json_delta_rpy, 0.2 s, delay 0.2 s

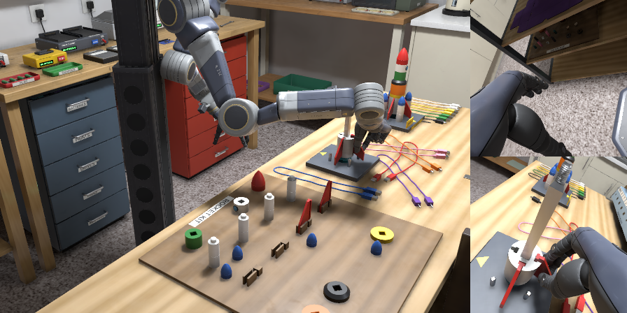R 543 -191 868, -17 22 -96, 54 84 10, 1, tips 15 37 124, 23 53 126, 6 53 125, -10 43 56, -22 42 51. L 124 254 652, 0 0 -100, -100 0 0, 96, tips 15 12 123, 21 -106 124, 4 -106 125, -13 -107 122, -28 -104 102. Base. Camera 360 -1380 1428, -12 88 -45, 99 13 -1

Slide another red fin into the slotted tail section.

{"right": {"grip": 0.00}}
